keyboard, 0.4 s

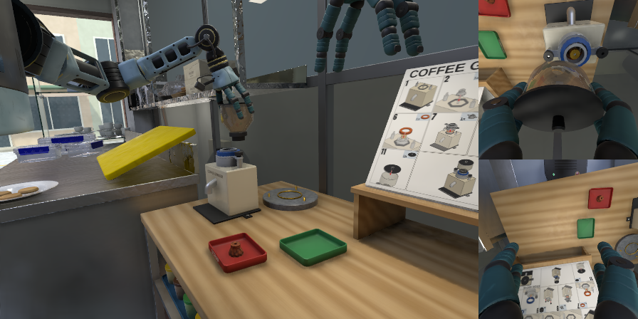R 175 -65 400, 0 100 0, -36 0 93, 112, tips 19 -66 131, 19 66 131, -19 66 131, -19 -66 131. L -7 6 835, 31 94 15, -44 0 90, 89, tips 19 53 133, 19 -52 133, -19 -55 132, -19 57 132. Base. Camera 324, -1 18 98, 100 6 0

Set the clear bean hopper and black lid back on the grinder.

L> a18 f20 w13 q3 x15
